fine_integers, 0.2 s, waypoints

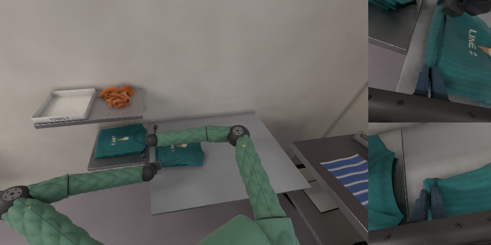R 889 229 31, 69 0 -72, 5 -100 5, 8. L 683 224 28, 73 -16 -67, 5 -96 28, 6. Base. Camera 33 123 966, 73 -9 -67, -10 -99 2
88883,22917,3141,28918,981,11566,814,68294,22374,2789,26526,2331,11398,626,0,0,0

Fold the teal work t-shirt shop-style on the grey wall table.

88903,22958,3070,28944,969,11551,1814,68302,22341,2641,26510,2247,11336,447,21,-9,1
